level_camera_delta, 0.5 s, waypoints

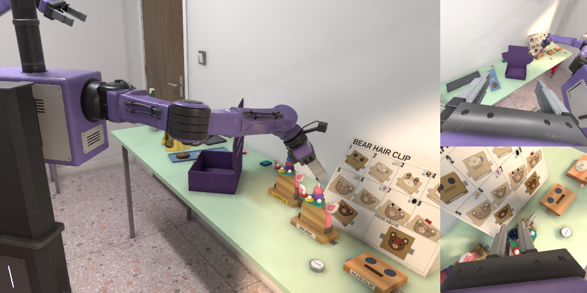R 309 448 996, 61 79 -8, -14 1 -99, 22. L -542 10 1438, 88 47 -4, -12 15 -98, 94. Base. Camera 647, 0 34 94, 100 0 0

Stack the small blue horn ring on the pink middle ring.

R499501501500500500499 L500500500 B500500500
